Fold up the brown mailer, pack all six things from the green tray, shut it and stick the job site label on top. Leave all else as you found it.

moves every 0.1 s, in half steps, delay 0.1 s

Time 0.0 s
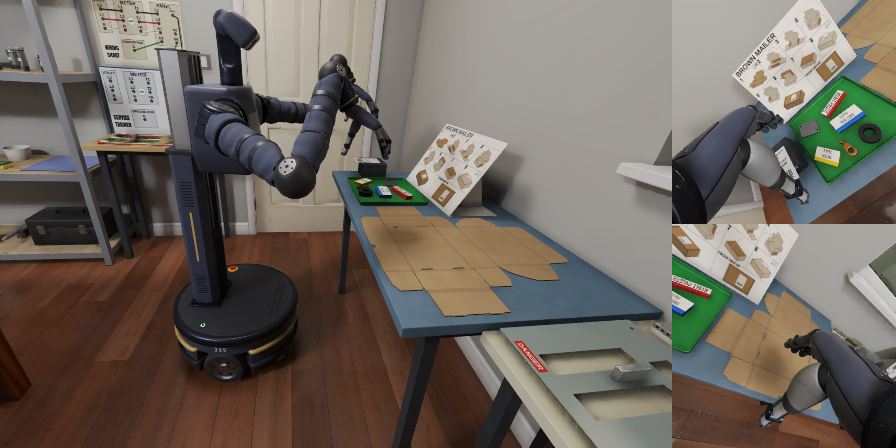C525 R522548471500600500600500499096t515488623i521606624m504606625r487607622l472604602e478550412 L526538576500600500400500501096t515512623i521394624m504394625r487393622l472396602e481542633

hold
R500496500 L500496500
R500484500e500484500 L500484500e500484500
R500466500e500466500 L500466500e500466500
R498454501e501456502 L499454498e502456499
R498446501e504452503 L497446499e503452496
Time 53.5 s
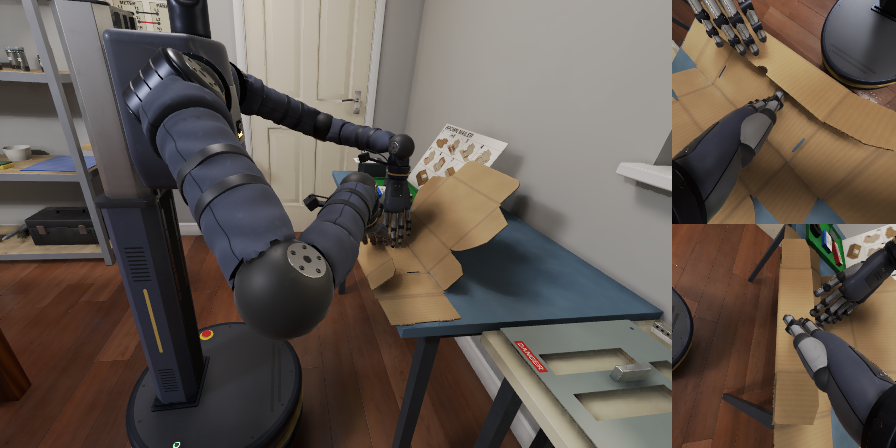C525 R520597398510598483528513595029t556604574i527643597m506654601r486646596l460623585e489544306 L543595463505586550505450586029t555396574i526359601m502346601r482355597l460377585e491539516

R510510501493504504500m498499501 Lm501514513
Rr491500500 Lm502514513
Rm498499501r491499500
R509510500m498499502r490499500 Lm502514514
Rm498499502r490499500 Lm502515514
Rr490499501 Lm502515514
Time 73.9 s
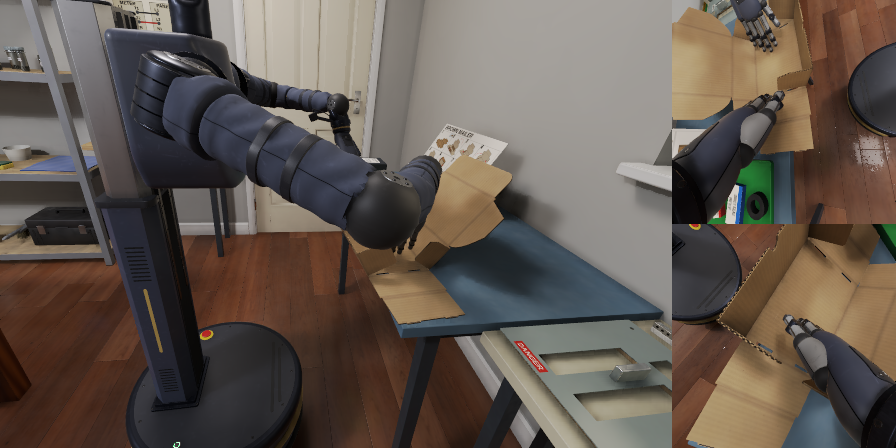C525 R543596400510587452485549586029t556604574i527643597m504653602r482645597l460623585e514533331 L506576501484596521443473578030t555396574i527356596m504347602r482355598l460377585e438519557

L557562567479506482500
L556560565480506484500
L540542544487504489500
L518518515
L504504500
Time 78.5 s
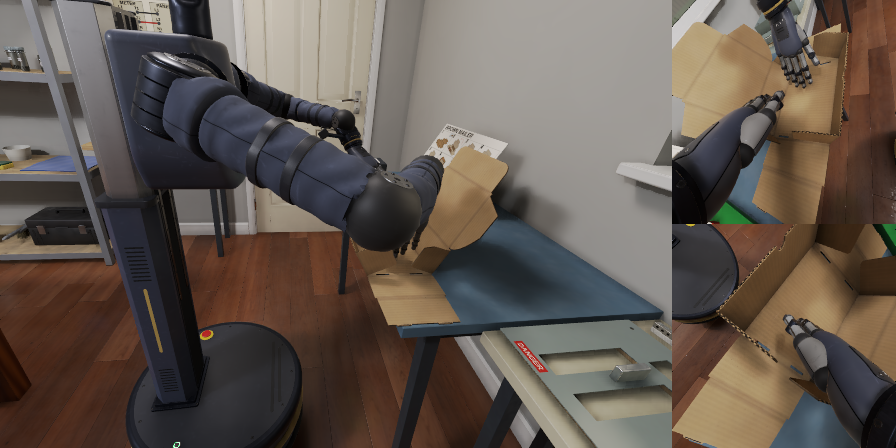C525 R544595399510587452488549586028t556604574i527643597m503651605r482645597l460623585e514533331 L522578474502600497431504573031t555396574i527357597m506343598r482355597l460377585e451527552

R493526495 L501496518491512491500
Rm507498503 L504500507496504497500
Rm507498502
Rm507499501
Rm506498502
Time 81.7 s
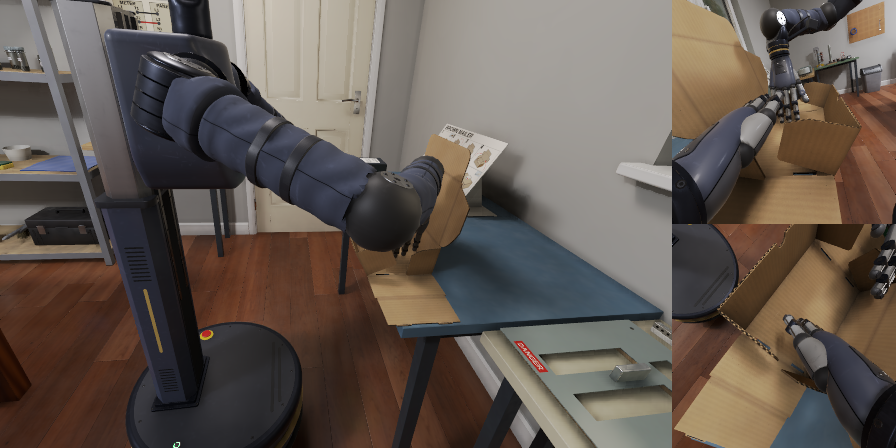C525 R545596398509587451489549586029t556604574i527643597m505654602r482645597l460623585e514533330 L531599459486576437455552573030t555396574i527356597m504347602r482355597l460377585e460555535

L491454505508500498500
L492444514514502497500
L487450521522506495500l499499499
L483458528530506492500
L481462531535506492500
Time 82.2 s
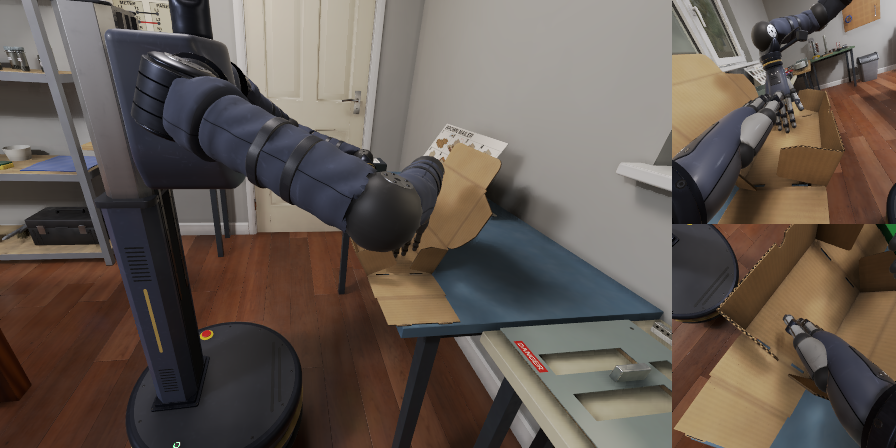C525 R545596398509587451489549586029t556604574i527643597m505654602r482645597l460623585e514533330 L527588461488584446458545579030t555396574i527356597m504347602r482355597l461378585e457546543

Rm506498501 L480462529535508492500
L480464529533508493500e496440525
L480466529535506492500e495444521
Rm506499501 L477466529535506492500
Rm506500501 L475466525536508494500
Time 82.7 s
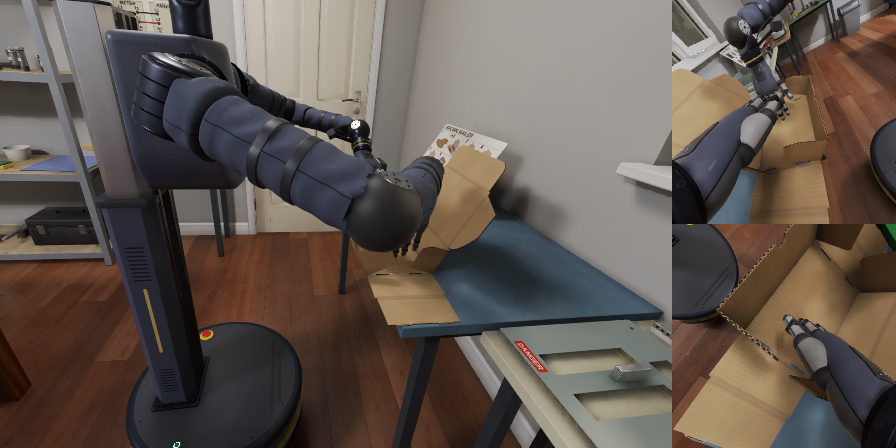C525 R545596398509587451489549586029t556604574i527643597m505653601r482645597l460623585e514533330 L520577471494598481466516593030t555396574i527356597m504347602r482355597l460377585e454528551

L469472522535508497500
Rm506499502 L460480515536506499500
Rm506498502 L446492505536504503500
L433504494533502507500
L423514488533500509500
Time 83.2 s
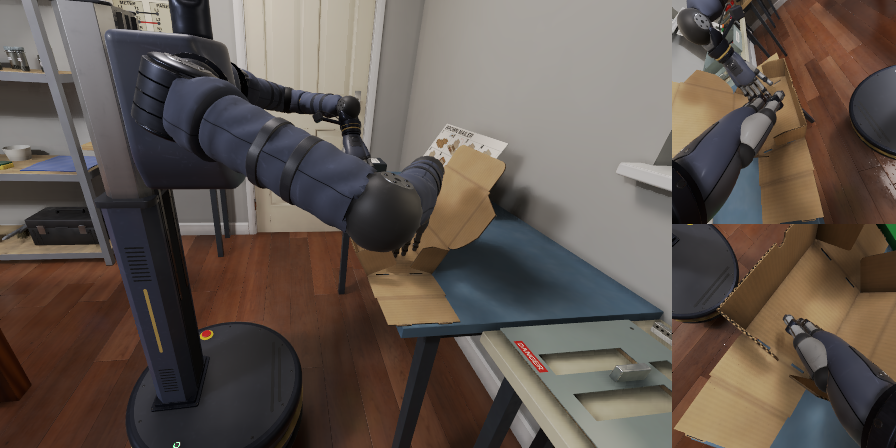C525 R545596398509587451489549586029t556604574i527643597m505654602r482645597l460623585e514533330 L508571475495599515471485595030t555396574i527356597m504347602r482355597l460377585e455521552

L422526486531500510500
L438554486515498506500
L457582489496496500500e473526506
Rm506497503 L471598493482496496500e453530510
L484596495476496493500e449526510
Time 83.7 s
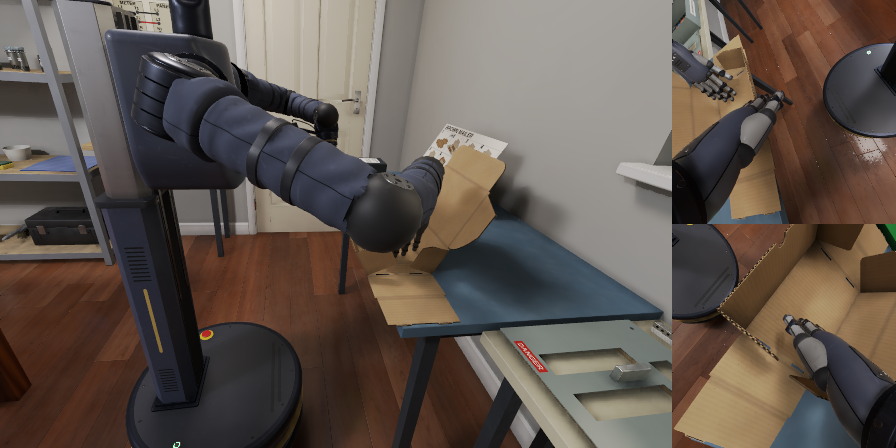C525 R545596398509587452489549586030t556604574i527643597m505654601r482645597l460623585e514533330 L491582472491595529471470591030t555396574i527356597m504347602r482355597l460377585e454525552

L506558499475494491500e454512512
L526516502475490491500
Rm506498503 L529500502476490490500
L519500505482492492500r500500499
L498496517491490496500r500501500
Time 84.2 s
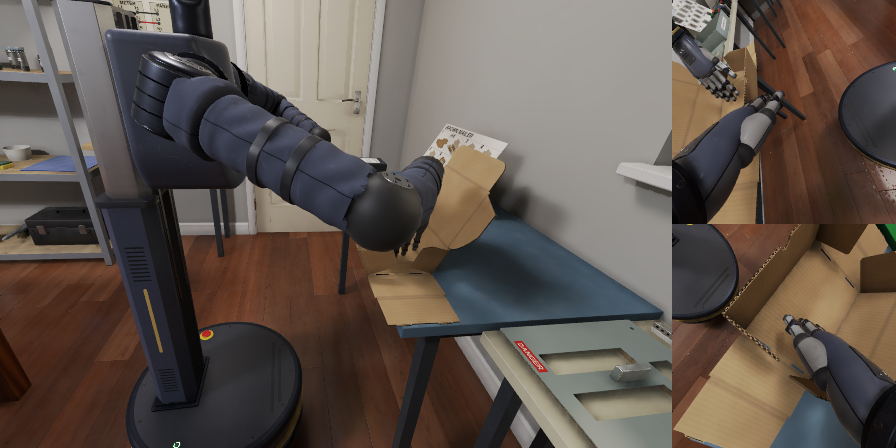C525 R545596398509587452489549586029t556604574i527643597m505654602r482645597l460623585e514533330 L493595471498600505462495592030t555396574i527356597m504347602r482355597l460377585e442527555

Rm505498502 L479486532497486499500
Rm505499501 L472468552504480503500
L472458573508472507500r500499500
L472476586507468505500
L470502594505466504500
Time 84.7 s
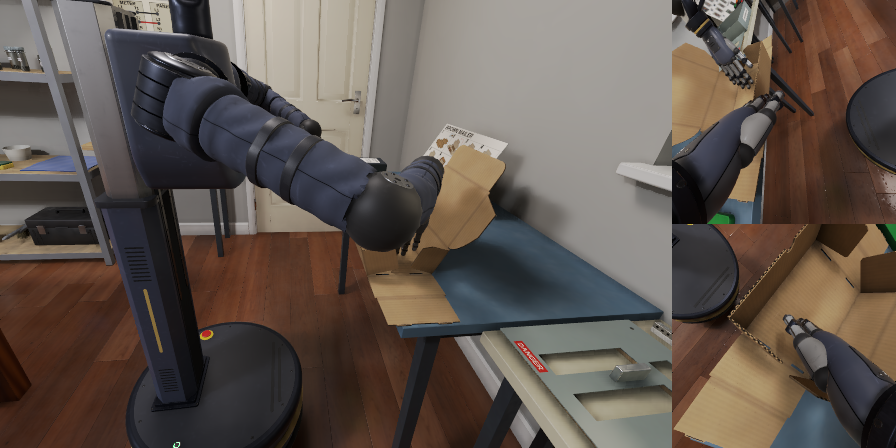C525 R545596398509587451489549586030t556604574i527643597m504654602r482645597l460623585e514533330 L487588484496600506445493583030t555396574i527356597m504347602r482355597l460377585e422515558

Rm506499501 L470518599503464505500
L477528599502466504500
L490542594502472504500
L503552583501478502500
L506538552503486501500
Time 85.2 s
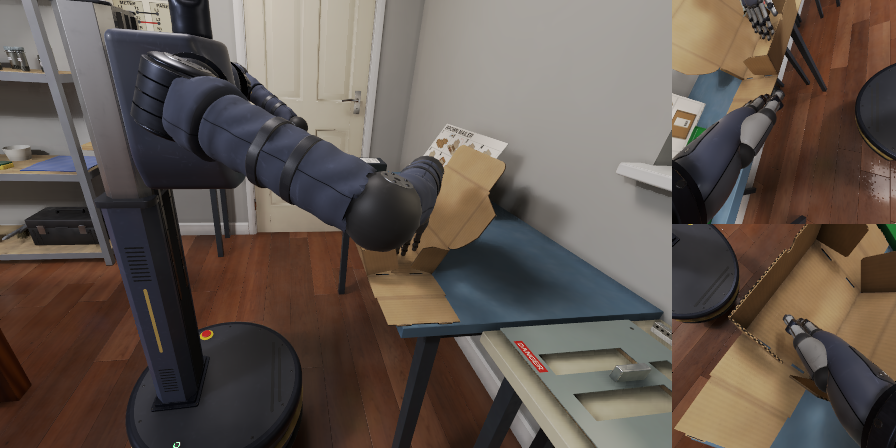C525 R544596398509587451489550586030t556604574i527643597m504654601r482645597l460623585e514533330 L481593508492599506424490565030t555396574i527356597m504347602r482355597l460377585e408505557

hold
L504502503500500500500
Rm506499500
L503502501
Rm506498501 L503506501
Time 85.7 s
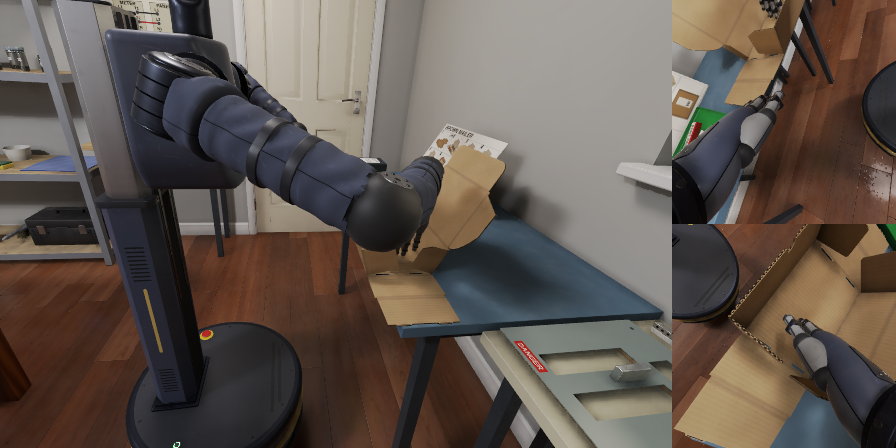C525 R545596398509587451489549586030t556604574i527643597m504654601r482645597l460623585e514533330 L481598514492599506421490560030t555396574i527356597m504347602r482355597l460377585e407505557

Rm505497503 L504530500499498498500
Rm505496503 L506556499498496496500
L508568498496496497500
L514564497496496497500
L531544490498498496500
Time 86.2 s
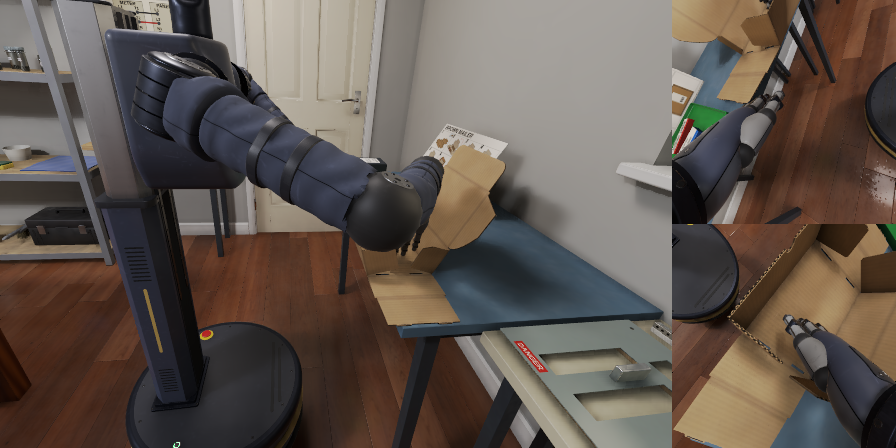C525 R545596398509587451489549586029t556604574i527643597m504653600r482645597l460623585e514533331 L482608514493600505419492558030t555396574i527356597m504347602r482355597l460377585e412509558

Rm506497504 L545520482497500495500
Rm506498504 L546498484
Rm506497505 L539480488498502496500
Rm506496505 L528460493499508498500
Rm506496505 L522446499499512498500r498497496
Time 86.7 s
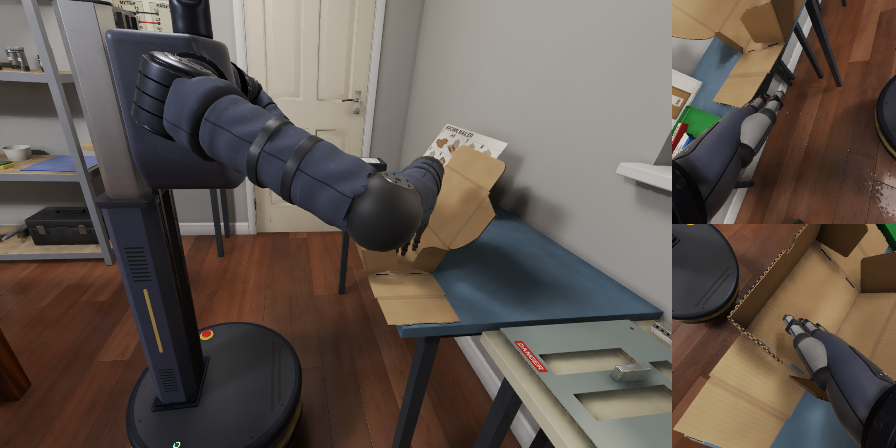C525 R545596398509587451489549586029t556604574i527643597m504654601r482645597l460623585e514533330 L491612510496600502419496558030t555396574i527356597m504347602r484357600l460377585e420516558

Rm506496505 L528436501499516498500m500500501r497497496
Rm506495506 L530432497500522500500
Rm506496504 L534432488501526502500m500499499
L535436481502528504500
L537438472502530504500m500497497
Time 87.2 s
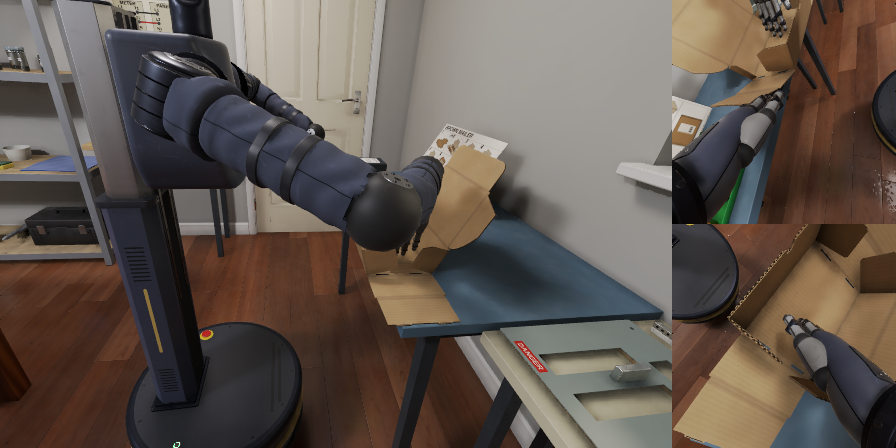C525 R545596398509587452489549586029t556604574i527643597m504653602r482645597l460623585e514533331 L498595508497600504431496572029t555396574i527357598m505347603r482355597l460377585e420514558

L538440465504532503500m500500499e550510500
Rm506496505 L539450455505532504500i498498497e567510497
L543462449505530504500
L543470446504530503500i499498497m500499500
L541474445502528504500i499499499m500500501
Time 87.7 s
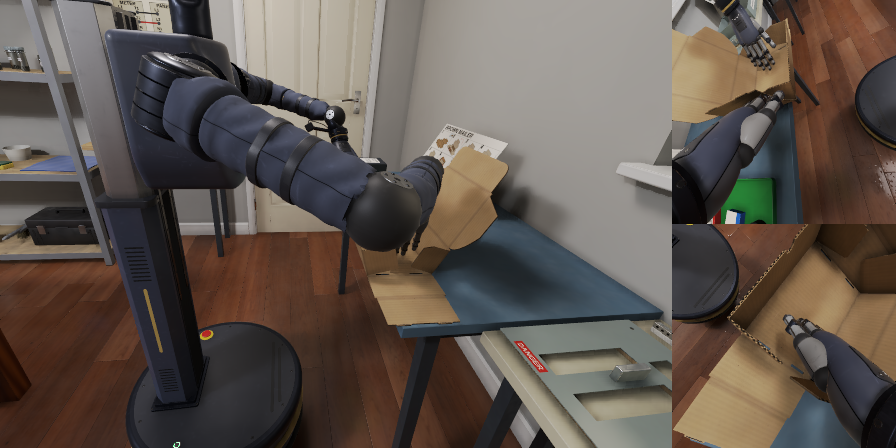C525 R545596398509587452489549586029t556604574i527643597m504653602r482645597l460623585e514533330 L508580498496600509455491589029t555396574i526357597m504348603r482355597l460377585e435517558

Rm506497503 L537482447504524503500i501500500m500499499
L534490454503522501500m500500499
L522494474i501500501m500498498
L510498492500504500500i500500501m500496495
L502502499m500496495
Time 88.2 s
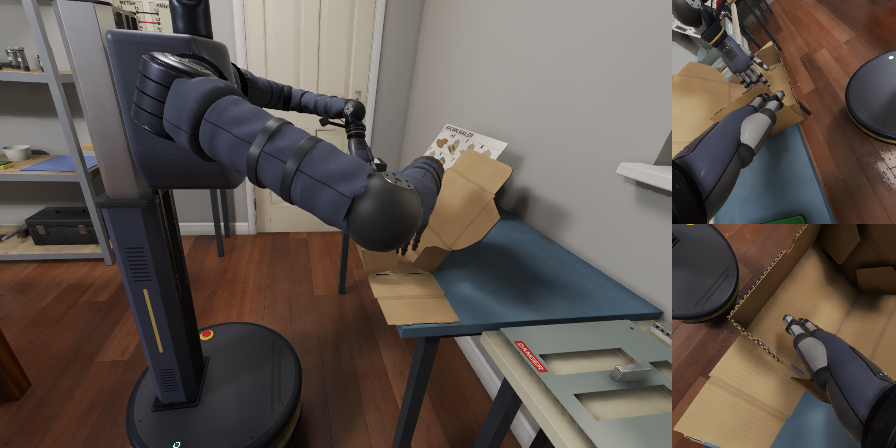C525 R545596398509587452489549586029t556604574i527643597m505654602r482645597l460623585e514533330 L516575485497599512474488596029t555396574i527356596m504349605r482355597l460377585e453520553

Rm505496504 Li500501500m500497496
Lm500498498
L503502501t511507504i500504504m501501501r500502502
Lt523532520i499513514m501512510r501520516l501508508
Lt515562538i497530524m502525516r504572519l506539520
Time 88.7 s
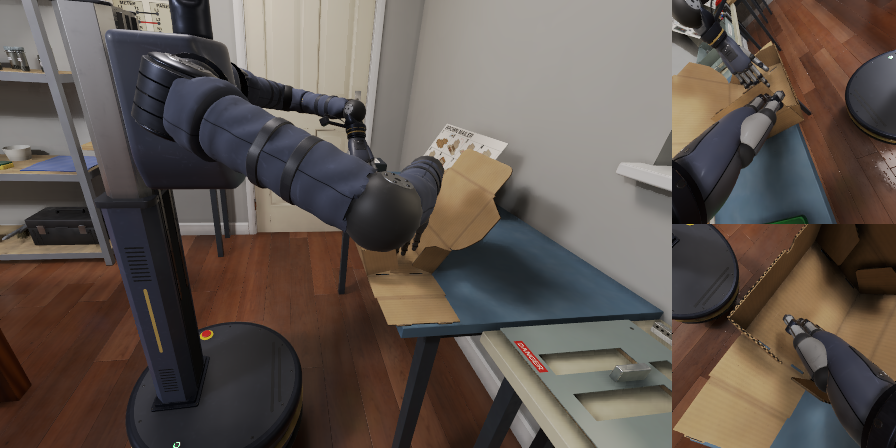C525 R545596398509587452489549586029t556604574i527643597m504654602r482645597l460623585e514533330 L516575485497599512475488596031t561399576i527358599m504349604r482356598l460377585e453520553

Lt481586546i497531522m502537519r507599486l515575504
Lt442588532i498521513m502528511r507579456l517574471
Li499512506m501521506r504536450l508546457
Lt468530500m500513502l505511470
Lt488512497m500510501l504500492
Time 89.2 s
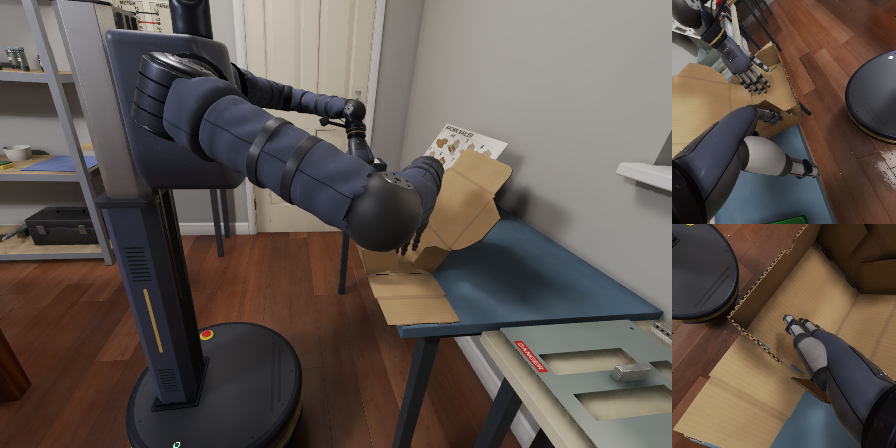C525 R545596398509587452489549586029t556604574i527643597m504654602r482645597l460623585e514533330 L516575485497599512475488596096t523505625i524392623m506391625r490459571l477462566e453520553

Lt494505498r500500497l502500496
Rm505496505 Lr500500499l502500497
R492522498 Ll501500498
R489502501481506503500 Lm500499500l500500499
R489476504482516505500 Lm500498500
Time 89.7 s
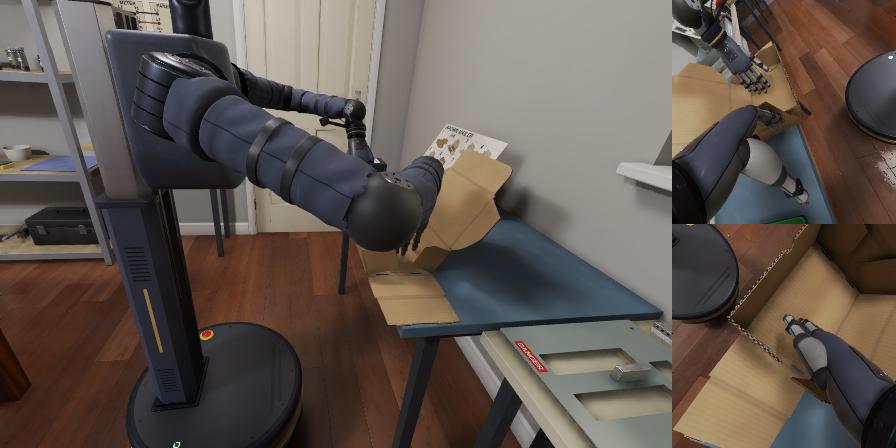C525 R545596398509587452489549586029t556604574i527643597m504654602r482645597l460623585e514533330 L516575485497599512475488596096t515513623i523394624m506398625r490460566l479461560e453520553

R496438502489512504500m505495505 Lm500497500
R506406499498502501500m500499500 Lm500496500
R518404490513496502500m496503496
R530418484525494504500e492468468 Lm500497500
R529444486531496506500m497503497e484482463
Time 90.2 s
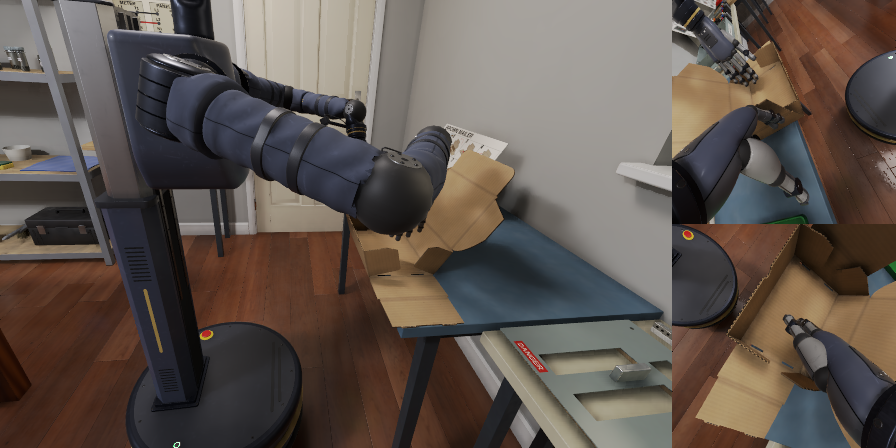C525 R545578398504587451493549587028t556604574i527643597m508650605r482645597l460623585e515527329 L516575486497599512475488596096t515513623i523394624m506395626r490460566l478461560e453520553

R518470492533502509500e481500465
R504492495534506511500m499501499
R497504499534510511500 Lm500500499
R494512501532512512500
R492516502532512512500
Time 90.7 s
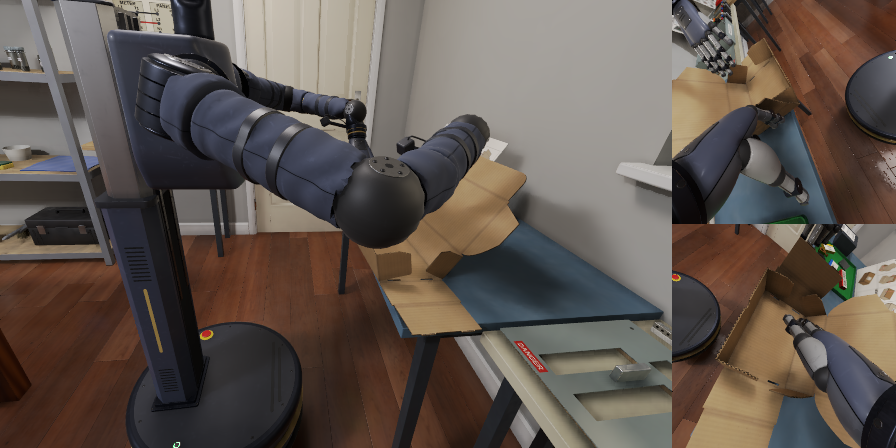C525 R548571398496598481493519598029t556604574i527643597m504653602r482645597l460623585e510527320 L516575485497599512475488596096t515513623i523394624m506393626r490460566l478461560e453520553

R491518500532512512500
R491518500532512512500
R491520500533512514500
R491520500533512514500
R490520503530512513500
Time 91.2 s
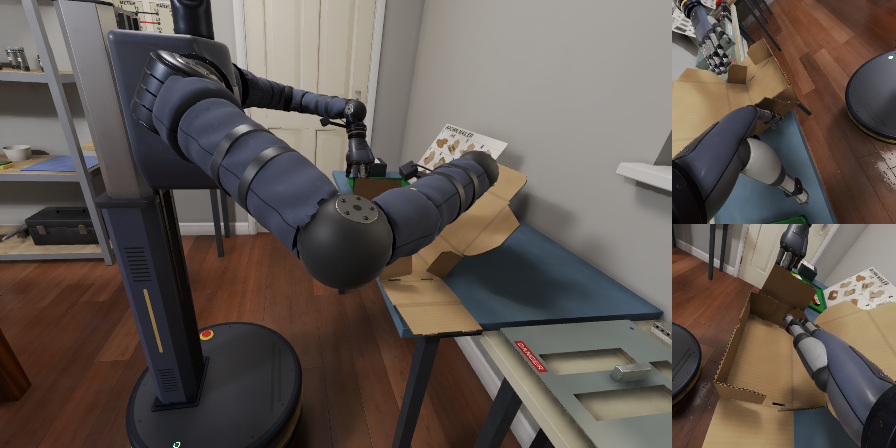C525 R545576399482597516505485599029t556604574i527643597m504654602r482645597l460623585e499537312 L516575485497599512475488596096t515513623i523394624m506393625r490460566l478461560e453520553

R490520503530512513500
R490520503532512512500 Lm500500501
R493520504533512514500e473528492
R498522505530512518500e480530502
R505524509525510520500
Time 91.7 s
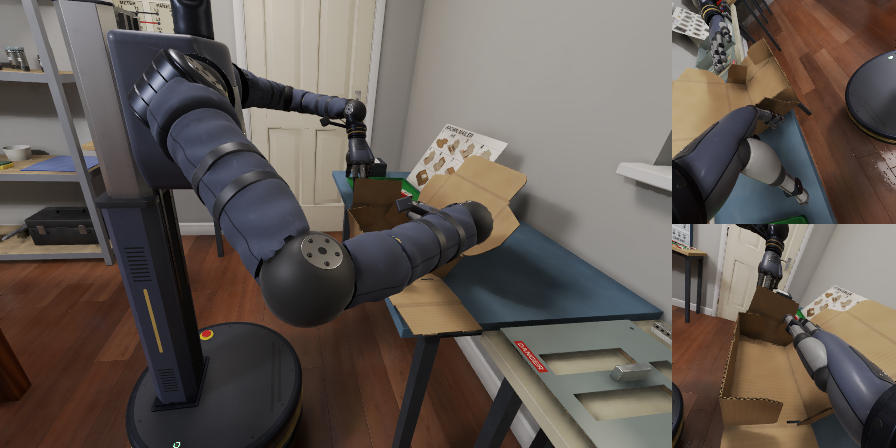C525 R543580401475587543518460590029t556604574i527643597m504654602r482645597l460623585e493543309 L516575485497599512475488596096t515513623i523394624m506393626r490460566l478461560e453520553

R518524515517508527500
R532520521508506532500
R529528520501502527500
R515538515497500520500
R493542508498500505500
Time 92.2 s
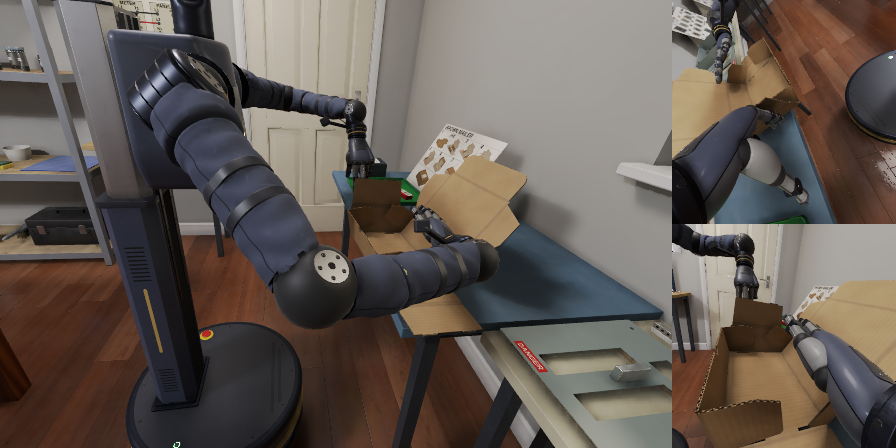C525 R548586406459572557534455582029t556604574i527643597m504654602r482645597l460623585e496551318 L516575485497599512475488596096t515513623i523394624m506394626r490460566l478461560e453520553

R479540503500500491500
R468536500503500480500
R459536500503500473500 Lm500500499
R458536503503500480500
R460530502503500489500e471508481
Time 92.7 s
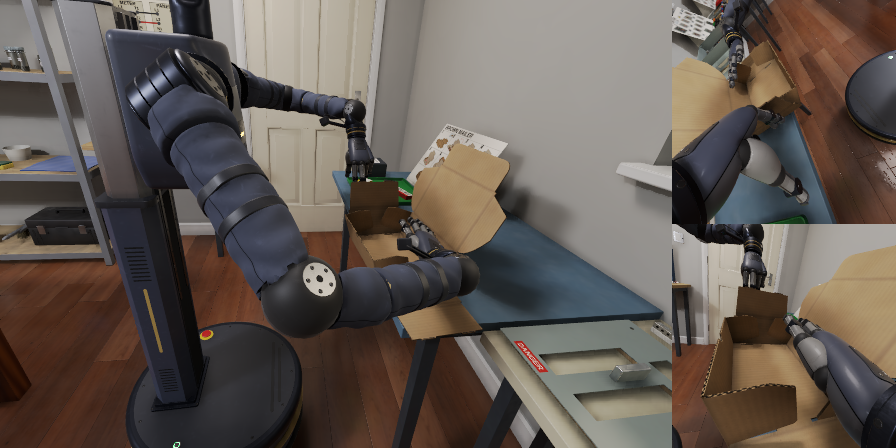C525 R541597407469576557528450582029t556604574i527643597m504654602r482645597l460623585e488557316 L516575485497599512475488596096t515513623i523394624m506394625r490460566l478461560e453520553

R471526502502500492500
R483522502502498487500
R493524504504498482500
R500530504505500477500
R505536504506500478500
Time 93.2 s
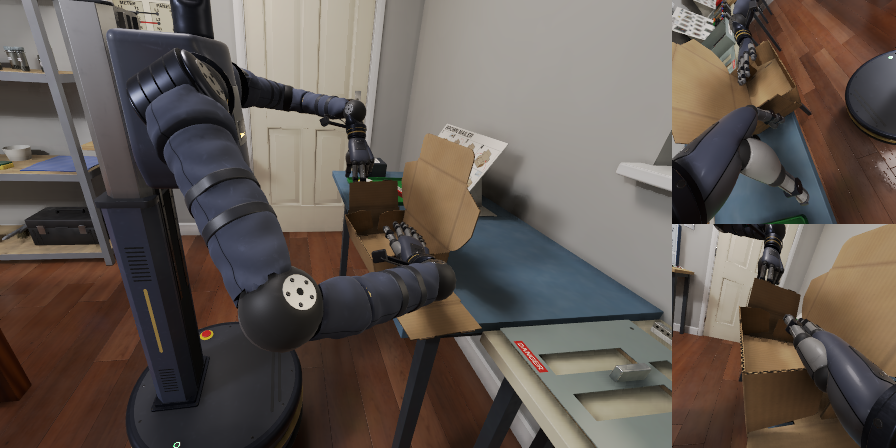C525 R538600408480579558520446582029t555604574i527643597m504654602r482645597l460623585e485558314 L516575486497599512475488596096t515513623i523394624m506394625r490460566l478461560e453520553

R509534504508502482500
R510536501507502487500
R509538500508500489500t502499500
R504536500
hold
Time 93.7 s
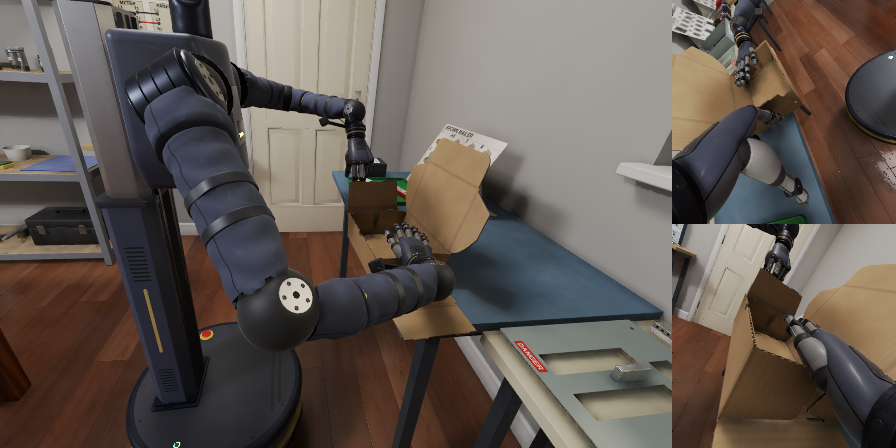C525 R542602408493581558511443581029t554604574i527643597m504654602r482645597l460623585e485559316 L516575485497599512475488596096t515513623i523394624m506394625r490460566l478461560e453520553

R496534500507502505500
hold
R493534499
Rt503499500
Lm500499500
Lm500499501
hold
R493526499
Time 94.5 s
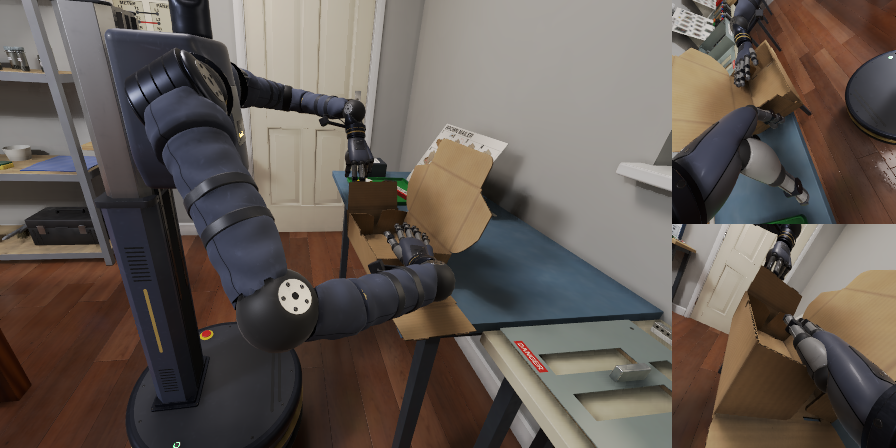C525 R543602408495582558510443582029t556604574i527643597m504654602r482645597l460623585e485560316 L516575485497599512475488596096t515513623i523394624m506393626r490460566l478461560e453520553

R493506499
R496484500 Lm500501500
R499464498508498510500e505488493
R505452493505498513500t499500500e516476491
R514456483501496522500 Lm500500499
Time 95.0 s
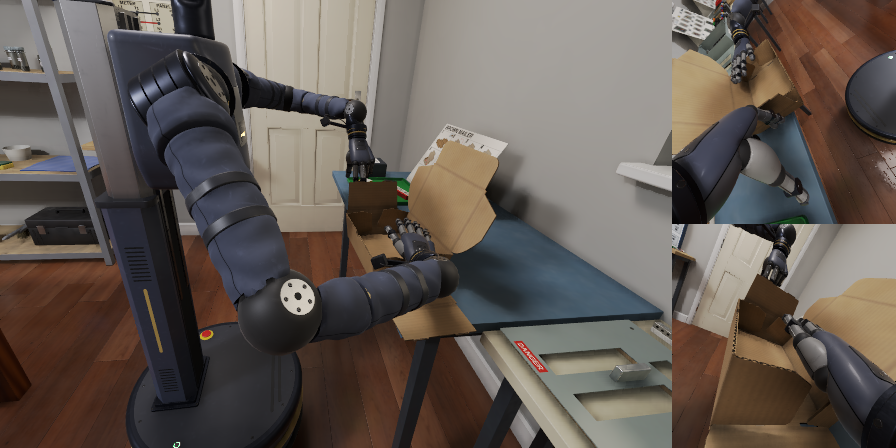C525 R542597408490580559512442581030t557603574i527643597m504654602r482645597l460623585e485558314 L516575485497599512475488596096t515513623i523394624m506394626r490460566l478461560e453520553

R519464476497494531500
R522470474494492535500
R522472474494492535500
R522474474494492535500
R517478477495494528500
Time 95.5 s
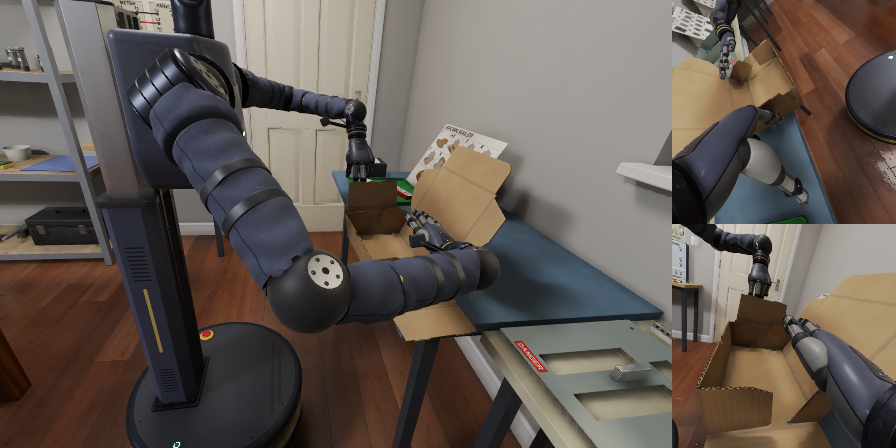C525 R547587400461574554524452584030t556603574i527643597m504654602r482645597l460623585e495551317 L516575485497599512475488596096t515513623i523394624m506394625r490460566l478461560e453520553

R509488488497498515500
hold
hold
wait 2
R499500498
R496500497
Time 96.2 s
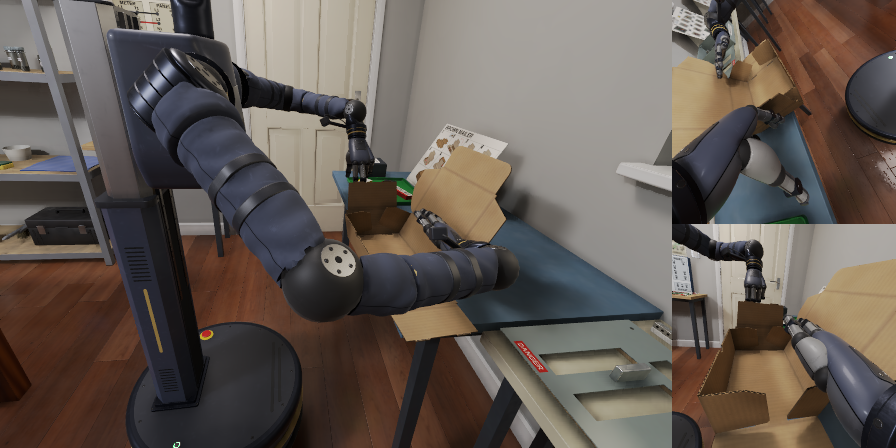C525 R548585399455572553527454585030t556603574i527643597m504654602r482645597l460623585e497550318 L516575485497599512475488596096t515513623i523394624m506394625r490460566l478461560e453520553

hold
hold
hold
R500522500
R499542498501498497500
R494548497502498495500
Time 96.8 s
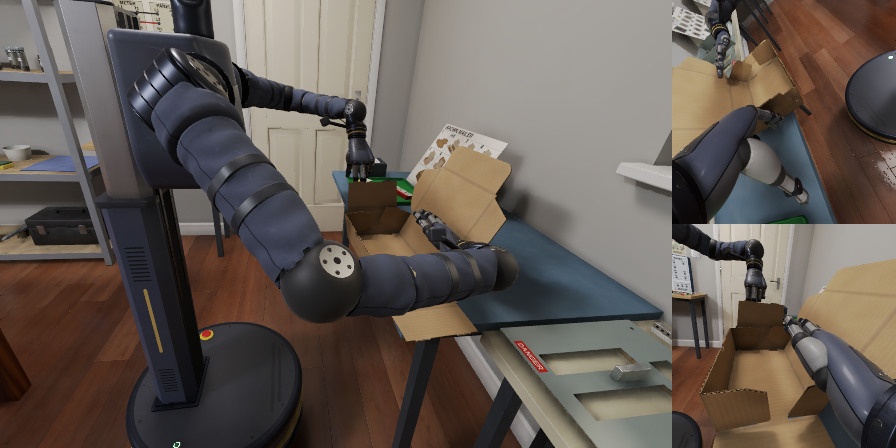C525 R548588398455572553527454585030t556603574i527643597m504654602r482645597l460623585e496552320 L516575485497599512475488596096t515513623i523394624m506394625r490460566l478461560e453520553

R487542498501500490500
R474534498503500485500e477510483
R464526497504500482500l501497503e470506471
R458526498502500487500l501497503
R462526498502500492500l500498501
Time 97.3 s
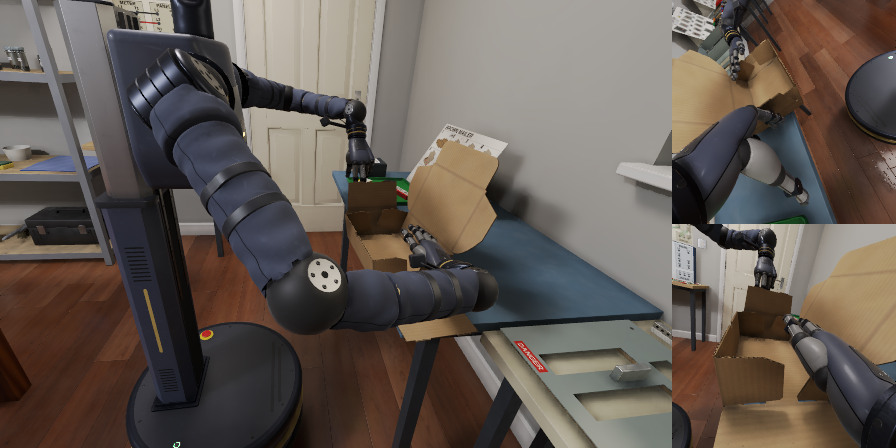C525 R542597398464576555520449584030t556603574i527643597m504654602r482645597l461622586e490555315 L516575485497599512475488596096t515513623i523394624m506394625r490460566l478461560e453521553

R478524501503500489500l499501498
R493522504505500484500l499502497
R503520505505500481500l499500499 Lm500499500
R510520506505500479500t501500500l499500500 Lm500499501
R513520507502500483500
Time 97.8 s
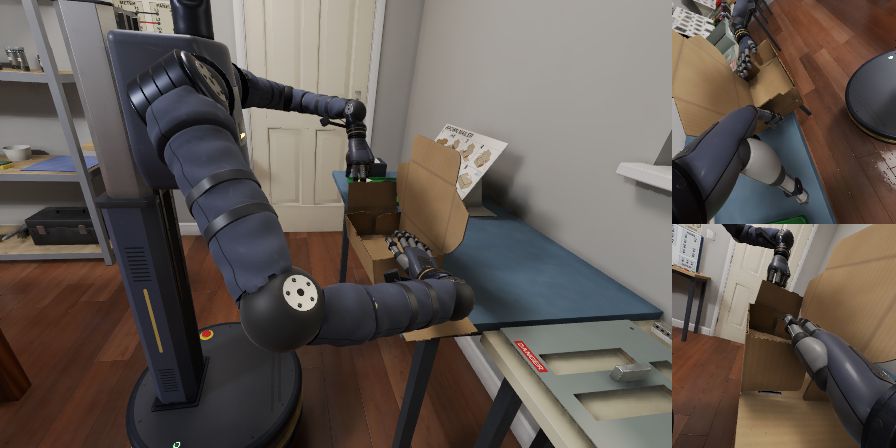C525 R539602398475578557513444582030t556604574i527643597m504654602r482645597l460623584e486557314 L516575485497599512475488596096t515513623i523394624m506394625r490460566l478461560e453521553

R512522505502498487500t499500501l500500501
R513522502502500487500t501499501l500500501 Lm500501499
R513522502503500489500l500500501 Lm500501499
R507522501502500495500
Rl499499501
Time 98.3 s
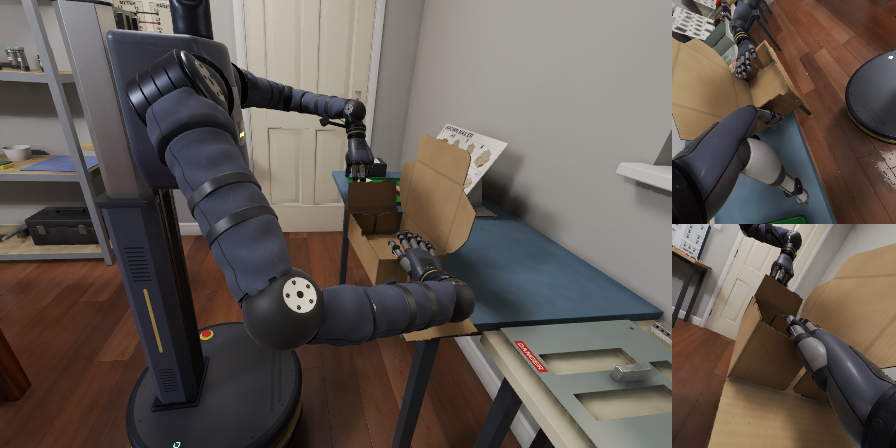C525 R544604400487579560504440580029t553605574i527643597m504654602r482645597l461625583e486559317 L516575485497599512475488596096t515513623i523394624m506394625r490460566l478461560e453520553

Rt503499500l499498502
Rt503499501l499498502
hold
Rl499498502 Lm500499500
hold
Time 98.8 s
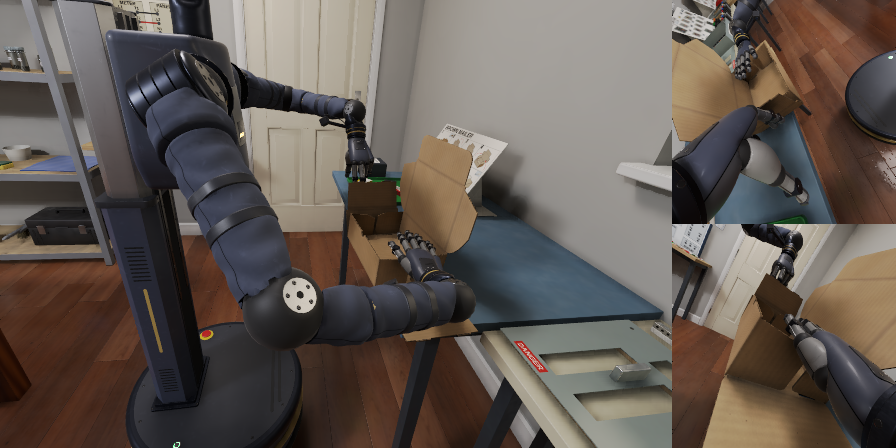C525 R544604400489580559503440580029t555605574i527643597m504654602r482645597l460624584e487559317 L516575485497599512475488596096t515513623i523394624m506394625r490460566l478461560e453521553

Rt503498501
Lt500495502i500504501m500502500
Rt503498502 L507500487t500486502i500513501m500511500
Rt502499502 L511500471498498501500t500485501i500515501m500512500
Rt503498502 L514498463497498499500i500512500m500512500
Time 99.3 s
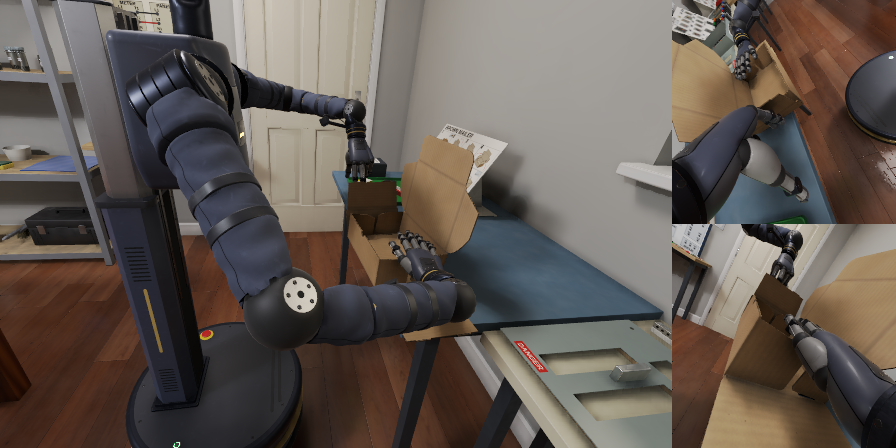C525 R544604400488580559503441580029t555604574i527643597m504654602r482645597l460623585e487559317 L516575484497599512475488596095t515508624i523399625m506397625r490460566l478461560e454521552

R497520499l499499502 L513498461497498499500t500494500i500511500m500512500
L513498461497498499500i500512500m500512500
Rt502498501 L514498460497498499500t500498498i500511500m500512500e529498486
Rt502499500l499499501 L514498460t500492499i500505500m500505500
Rt501499500l499499501 L513498461497498499500t500489500i500503500m500505500
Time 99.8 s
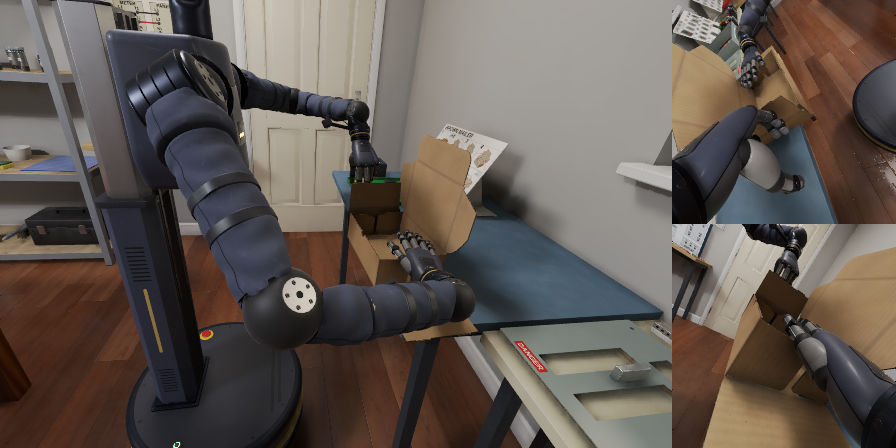C525 R544603400489580559503441580030t556603575i527643597m504654602r482645597l460623585e486559316 L519574474498600509473490596062t515496625i523420625m506417625r490460566l478461560e461522549

Rl499498502 L514500463496498500500t500498500i500502500m500502500
Rt502499500l499499501 L516500464496500500500t501489499i500508499m500509498r500500498l501499499
Rt502500500l499498501 L518502467495502498500t501477496i499513498m500513497r500500497l501500497
Rl499499500 L521506472492504498500t502472495i499513498m500513497r500500497l501500497
Rl499499500 L523508476492504498500t499504501i501493501m500493502r500500501l500500501
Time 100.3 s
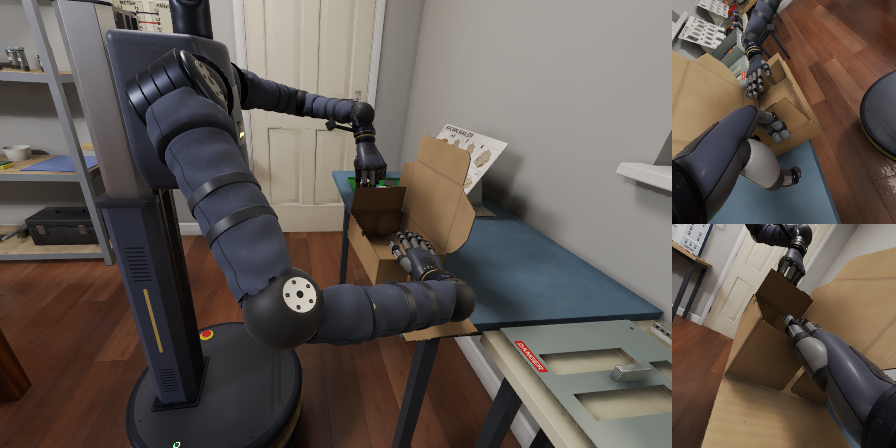C525 R544603400489580560502440580029t555604574i527643597m504654602r482645597l460622586e486559317 L522574464498600506473494596036t516480624i523429625m506428624r490460565l479461558e468524545

Rt502499501l498500499 L525510475492504498500m500487503l500500502
Rl498500498 L526512477490506499500i501489501m500484503
Rt502498501l498501498 L526512477489506497500m500489501r500500501l500500501
Rt501499501l499501497 L521514479486504496500m499490501
Rl499502496 L516518484482502496500
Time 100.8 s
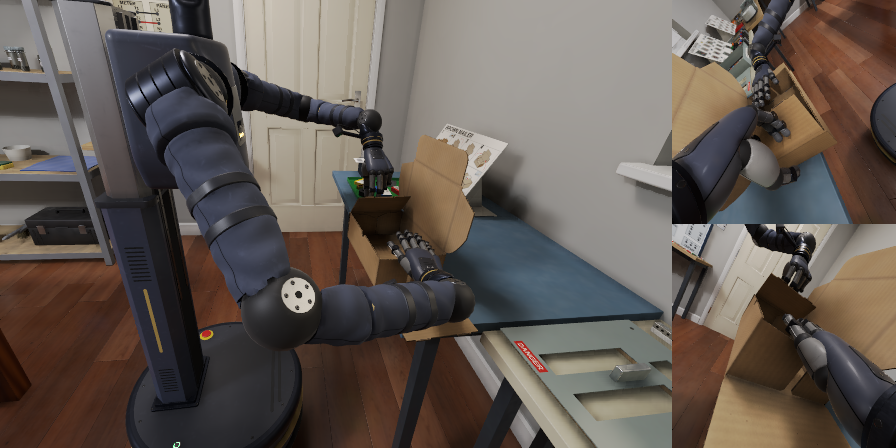C525 R544603400490580560502440580029t556604574i527643597m504654602r482645597l460621588e486559316 L528576457501600496477504597046t515483625i524423625m507422625r490460566l479461559e472528541

Rl499502495 L512520489480500497500
Rl498503494 L510522492481500495500m500495501
Rl498503494 L510524492481500495500m500496501
Rl499503494 L510524492480500497500m500497501
Rt501499501l500500498 L507524492480500497500
